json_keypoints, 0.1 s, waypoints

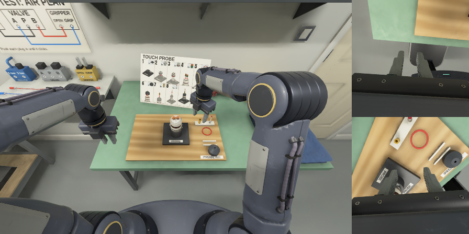R 519 -116 146, 0 0 -100, -76 -65 0, 52. L 356 258 190, -1 0 -100, 1 -100 0, 25. Base. Head 0 49. Camera 50 0 683, 66 0 -76, 0 -100 0
{"right": {"points": [519.6, -116.3, 265.8, 546.5, -92.9, 145.7, 492.0, -139.9, 145.9]}, "left": {"points": [357.0, 258.3, 310.5, 356.6, 235.8, 190.5, 356.3, 280.7, 190.4]}, "base": [0.0, 0.0, 0.000], "head": [-0.001, 0.854]}

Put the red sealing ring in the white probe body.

{"right": {"points": [521.9, -138.7, 246.8, 549.4, -103.5, 126.6, 493.7, -174.7, 127.0]}, "left": {"points": [356.9, 258.5, 310.5, 357.1, 236.5, 190.4, 356.8, 281.5, 190.6]}, "base": [0.4, 0.7, 0.001], "head": [0.001, 0.855]}
